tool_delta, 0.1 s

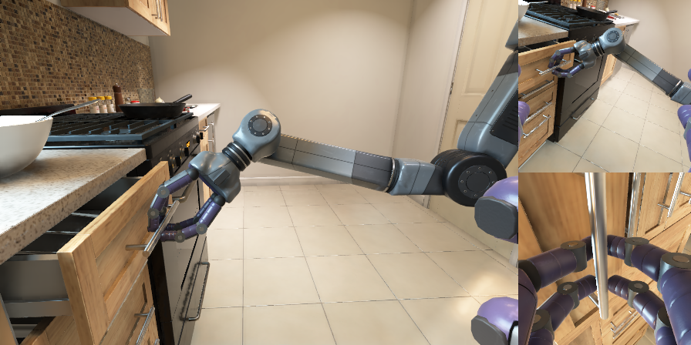R -182 248 458, -70 61 -37, 64 76 3, 0, tips 22 -10 176, 22 6 176, -22 11 176, -22 -16 177. L 159 36 99, -41 7 91, 89 -20 41, 151, tips 22 88 176, 22 -88 176, -22 -88 176, -22 88 176. Camera 282, 0 30 96, 100 1 0

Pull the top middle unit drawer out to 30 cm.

R492520476499499500500t500524486i500468479m500466479r500539477 L500501500500500500500
